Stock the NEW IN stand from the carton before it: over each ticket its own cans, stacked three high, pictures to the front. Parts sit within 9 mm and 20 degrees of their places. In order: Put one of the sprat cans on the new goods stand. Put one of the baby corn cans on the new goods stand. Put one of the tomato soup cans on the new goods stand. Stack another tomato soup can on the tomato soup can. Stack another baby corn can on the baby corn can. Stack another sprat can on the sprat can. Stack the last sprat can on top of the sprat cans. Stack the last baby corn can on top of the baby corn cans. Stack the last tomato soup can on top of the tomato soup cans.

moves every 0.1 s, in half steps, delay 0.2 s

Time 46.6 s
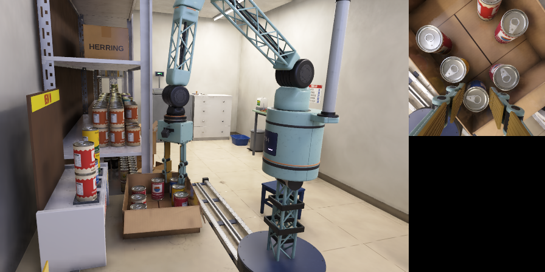C512 R474602518500600500416500554052e496403531

hold
hold
R500478500
R500452500
R498416495
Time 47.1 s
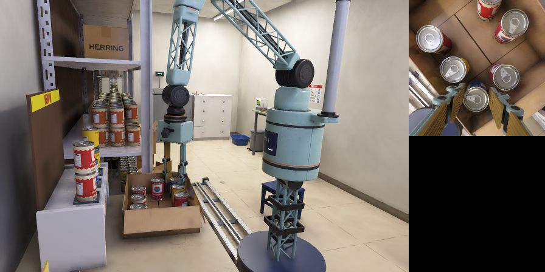C512 R474601518500600500416500554051e496402532

R491394487500498500500
R479386471501494498500
R465390453501490498500
R453402438501486498500
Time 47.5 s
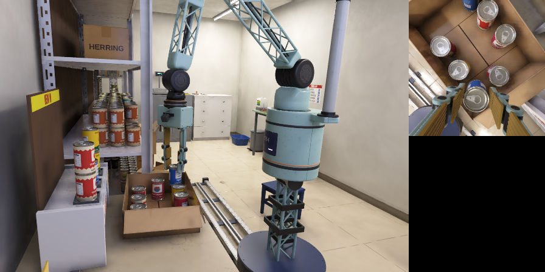C512 R473584516500600500415500553051e503390535

R447410428500480500500
R441418423499474502500
R435426416499468502500
R433432415497462501500
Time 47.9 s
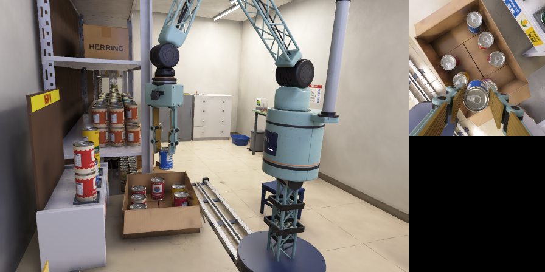C512 R463564504501600501409500542051e513380537

R430440413497458501500
R428446412496454503500
R424450410496452503500
R422456411496454503500
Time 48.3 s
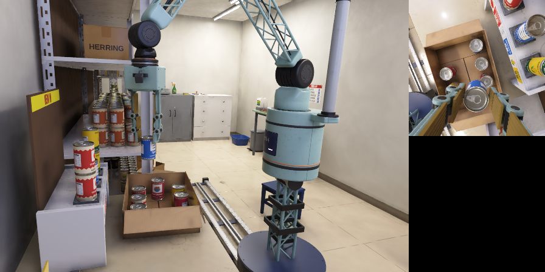C512 R450550486502600501401501516051e515380533

R418462409496460503500
R416470410496466504500
R414478414496470504500
R419488425496476504500
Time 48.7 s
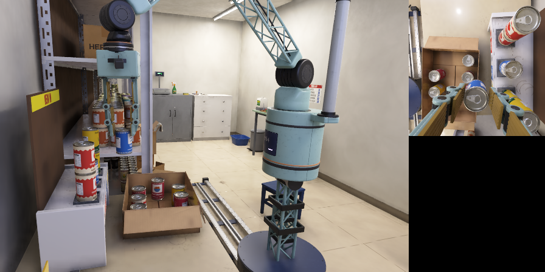C512 R434541468502600501401502484051e511389526

R429498437497482505500
R446504457497490505500
R463506472496494504500
R479504487
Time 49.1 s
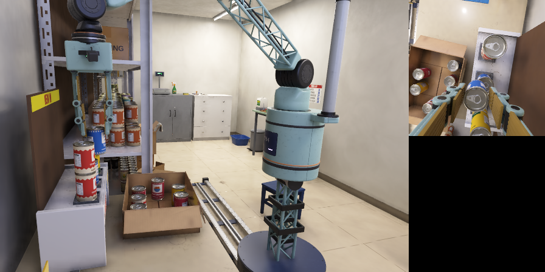C512 R418539453502600501405502468051e503404518

hold
R499500502499500502500
hold
R500502500
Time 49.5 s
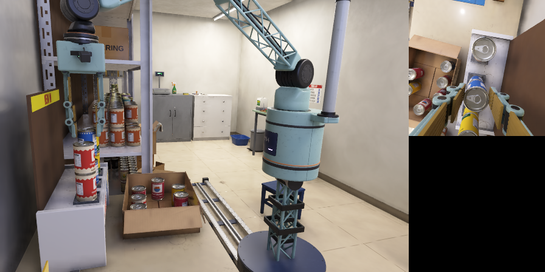C512 R415539450500600499406500467051e501409517

R500510500
R500518500
R500522500
R500516500
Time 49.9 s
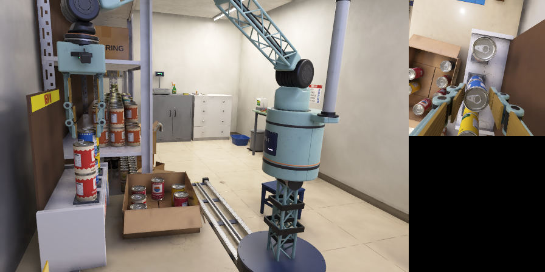C512 R415541451500600500406500467051e501409516

R499508502
hold
hold
hold
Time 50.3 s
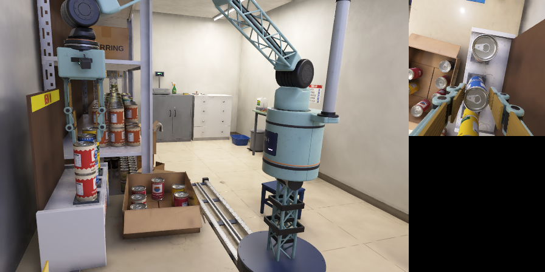C512 R415543451500600500406500467051e500410516

R501502498500500500514
hold
R500500500
hold
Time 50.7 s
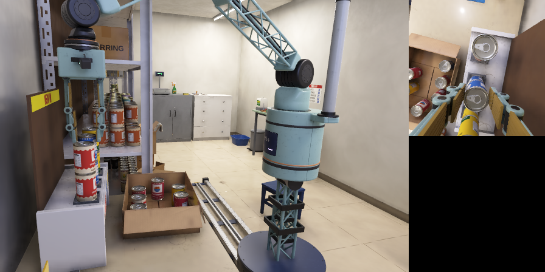C512 R415543451500600500406500467051e500410516

hold
hold
hold
hold
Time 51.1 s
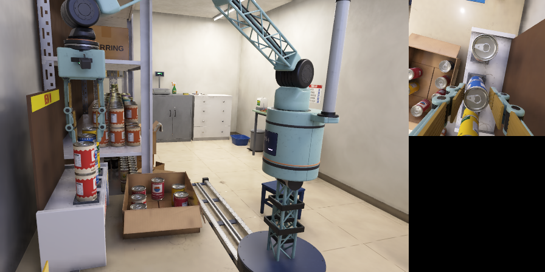C512 R415543451500600500406500467058e500410516

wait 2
R500478500
R504456500
R520442505500502500500
R539450511500504500495
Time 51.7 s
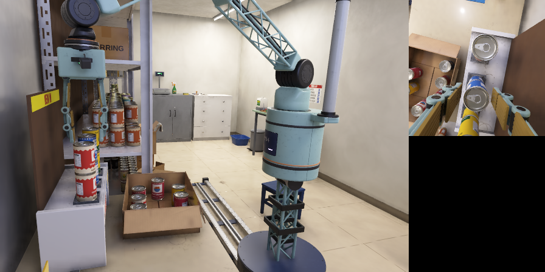C512 R415543451500600500406500467065e501410516

R571474520500510500500
R596500524501516498500
R605536522503526499500
R596564518503534499500
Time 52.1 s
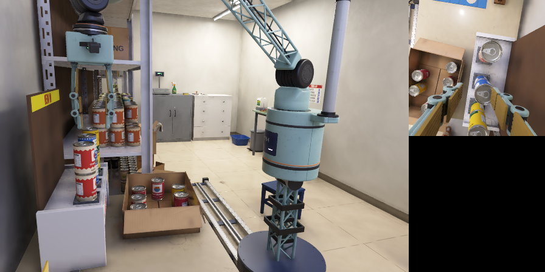C512 R425533454499600499404499472060e510394520

R582588515502544496500
R566600511500550496500
R548614507500556496500
R537618503501558498500
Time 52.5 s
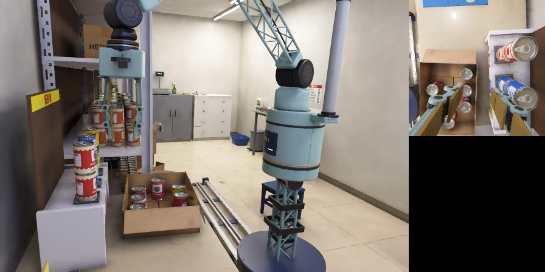C512 R442544457498600499400498493060e516390519

R525618504501552498500
R519620503501544498500
R511606501498536499500
R506588501497528501500
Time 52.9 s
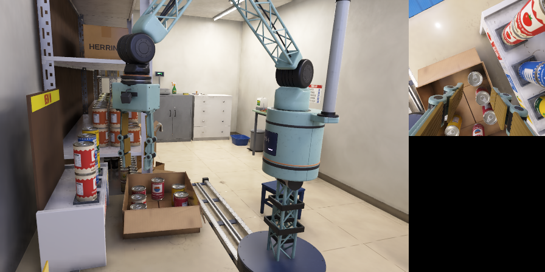C512 R451572458500600501407500536060e511403511

R504562502499518502500
R500544500499510502500
R501522498
hold
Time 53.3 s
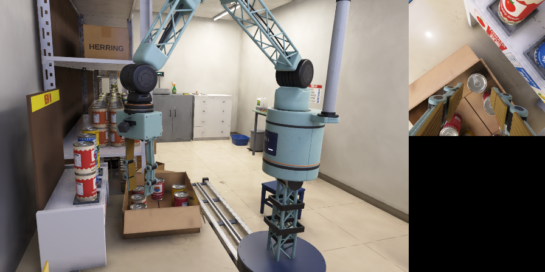C512 R452588458500600500415500552060e507411507

R500498500500500500500
hold
hold
R500520500
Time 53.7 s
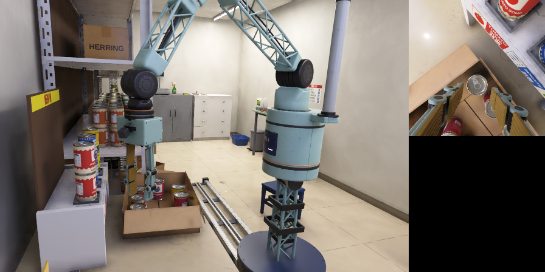C512 R452590458500600500416500554060e506413507

R500540500
R500554500
R502548501
R501532498
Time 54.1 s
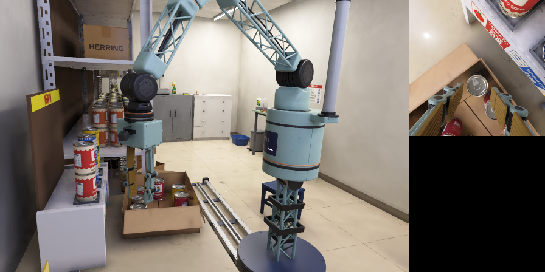C512 R452596458500600500416500554060e504418505

R501520498499500502482
R500510500
R500506500
hold
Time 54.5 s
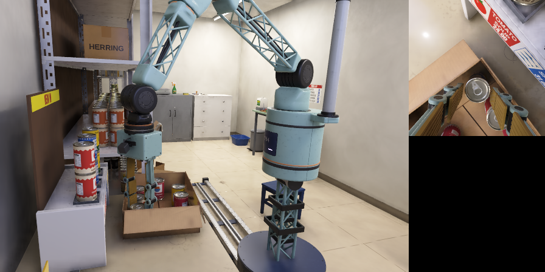C512 R452602458500600500416500554060e503421504

R500502500
hold
hold
hold
hold
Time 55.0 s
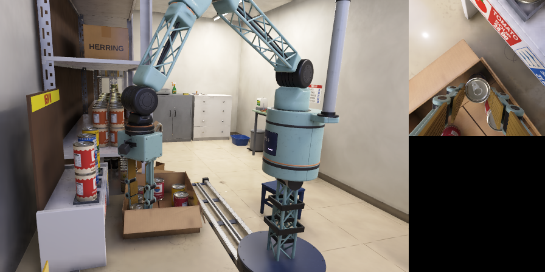C512 R452602458500600500416500554051e503421503

R500480500
R500454500
R500416500500498500500
R500394500501494498500
R497378501501484498500
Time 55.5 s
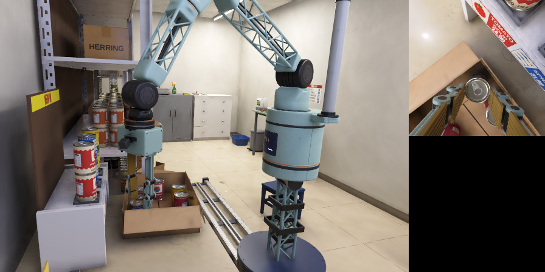C512 R452596458499600500416499554051e504418505

R492376498501470498500
R487376498501450498500
R481376497501436498500
R477376497501426498500
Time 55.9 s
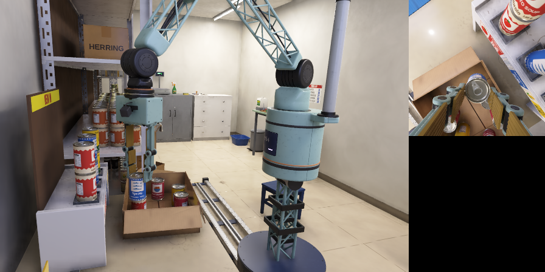C512 R451572458499600499408499540051e511402511

R471378496501422498500
R463382497503420499500
R455384495500418500500
R443388493500418500500
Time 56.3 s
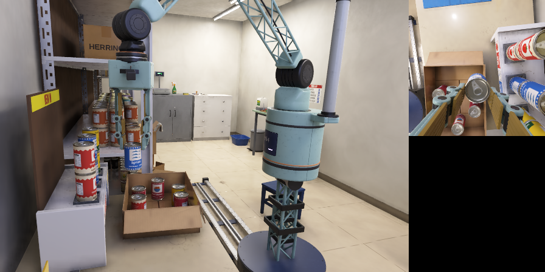C512 R445544458500600500402500480051e517388519

R432398492500420500500
R416418489500420500500
R405440488499424502500
R403468489499432502500
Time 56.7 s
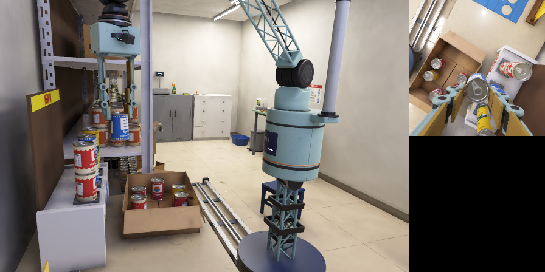C512 R432522456501600500430501429051e515388523

R411490491498440504500
R430508492498458504500
R453510496498474504500
R475508496498488504500
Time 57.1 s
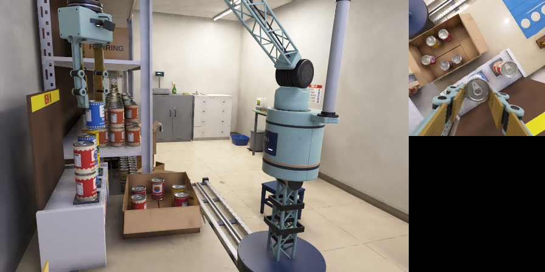C512 R416518454501600501463501407051e507397521

hold
hold
hold
R500510500
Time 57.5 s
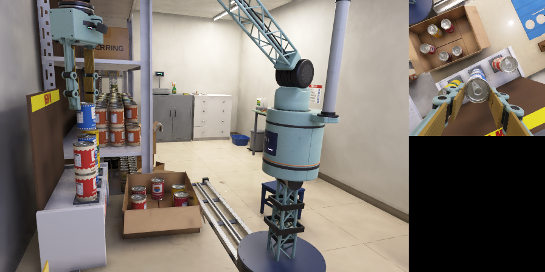C512 R412519454500600500470500404051e503402521

R500520500
R500524500
R500516500
R500508500
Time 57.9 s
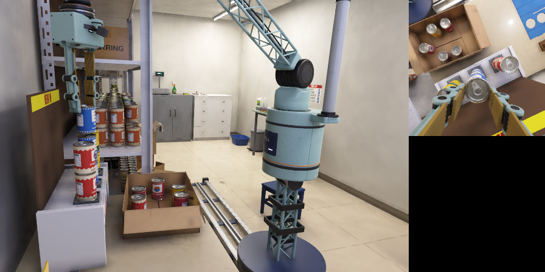C512 R412522454500600500470500405051e503403521

hold
hold
R500502500500500500514
hold
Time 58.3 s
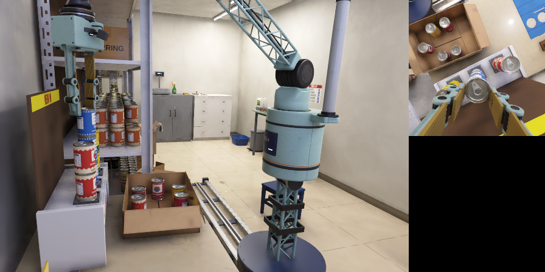C512 R412523454500600500470500405051e502403520

R500500500
hold
hold
hold
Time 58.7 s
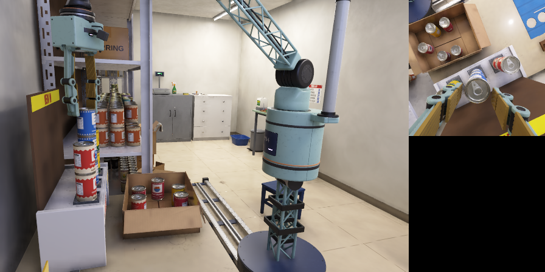C512 R412524454500600500470500405065e502403520

R500478500
R504456502
R518444514
R537454528500500500496
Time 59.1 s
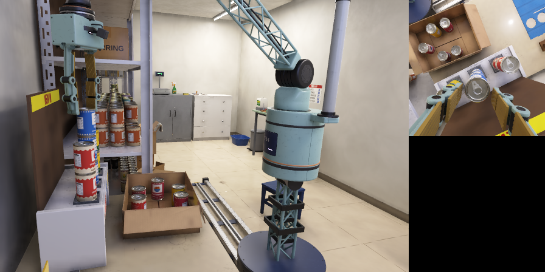C512 R412521454500600500470500405065e503403521

R564478546
R586502561
R595528569501498498500
R594540570
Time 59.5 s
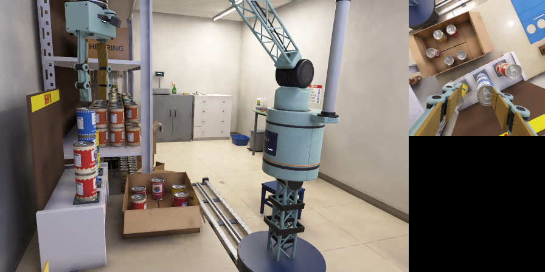C512 R421514460499600499470499405061e509391526

R590554566502498496500
R587564562
R582572560504496496500
R575582556504496496500
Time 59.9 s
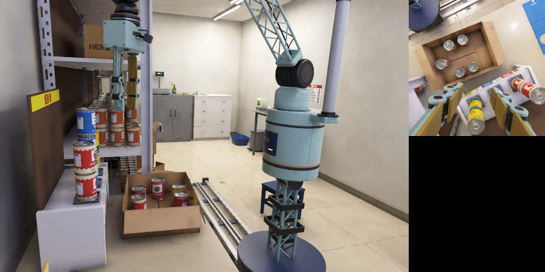C512 R440523475498600498471498404061e520375534

R570588551502496496500
R569592550502496496500
R566596547502496496500
R562600545501496498500
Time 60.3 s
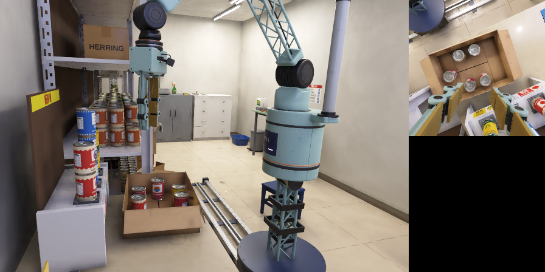C512 R457543487499600499474499403061e523372536

R557600542501496498500
R554604539
R548610533501498498500
R545610532
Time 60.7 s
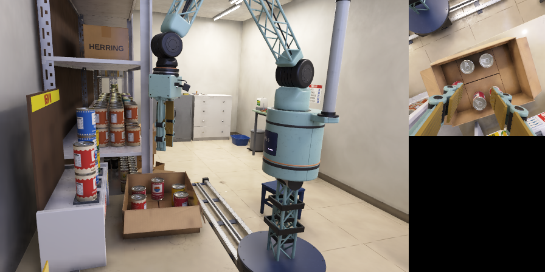C512 R468561495500600499477499403061e520376534

R534598526502498501500
R524586519
R515562510500498500500
R506542505
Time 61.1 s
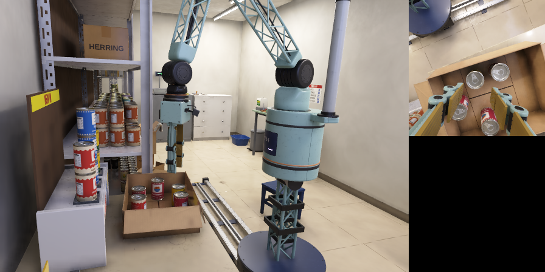C512 R476583501500600500478500402061e512387527

R502520501
hold
hold
hold
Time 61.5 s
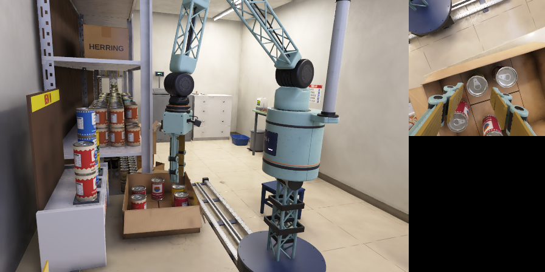C512 R478591502500600500479500402061e507394524

R500520500
R500540500
R500552500
R501546498500500500500
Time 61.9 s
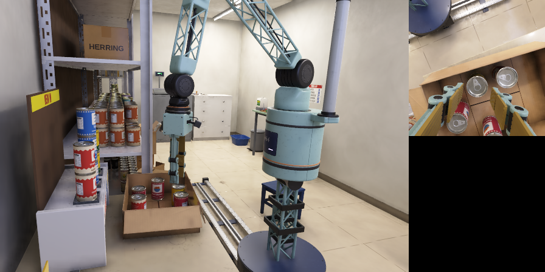C512 R478593502500600500479500402061e507395524

R502532501
R500520500500500500481
R500510500
R500506500
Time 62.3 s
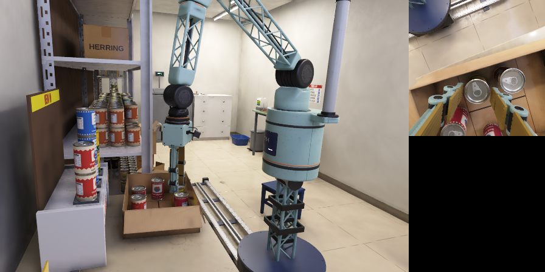C512 R478602502500600500479500402061e503403520

R500504500
hold
hold
hold
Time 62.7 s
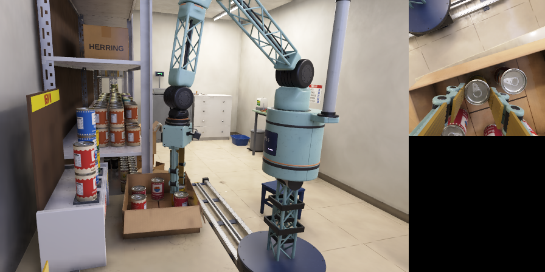C512 R478603502500600500478500402051e502404520

hold
R500478500
R498450499
R495412497
R487390495
